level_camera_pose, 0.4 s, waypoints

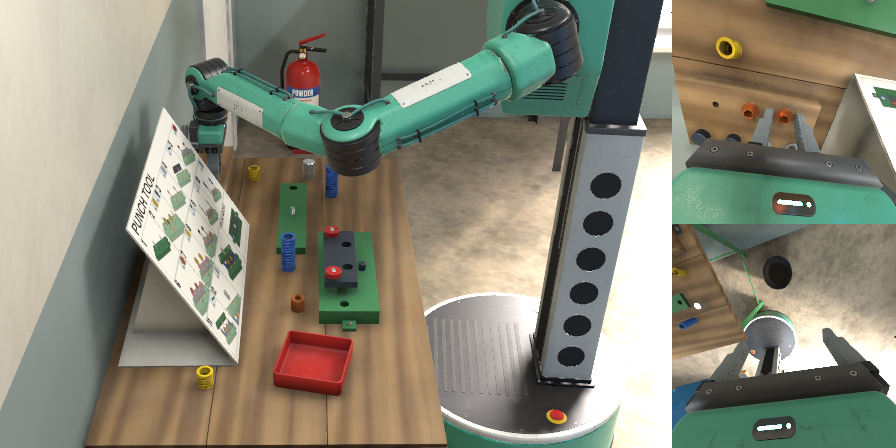R 30 627 2039, 0 100 0, 8 0 100, 110. L -234 894 1612, 1 100 0, 3 0 -100, 32. Base. Camera 962, 1 53 85, 100 -2 0
R507657760500600500508500600110 L441724653501600500503500400032 B500500500

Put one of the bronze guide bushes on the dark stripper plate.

R508657760500600500508500600110 L441723653501600500502500400000
